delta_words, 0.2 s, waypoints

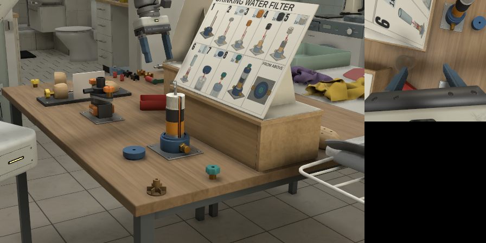R -67 289 1578, 23 94 -23, -68 -1 -74, 79. Base. Camera 496, 0 30 95, 100 -1 0

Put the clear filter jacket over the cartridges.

R right 37 down 22 away 27 tipnear 5 ccw 3 tipright 7 B500500500
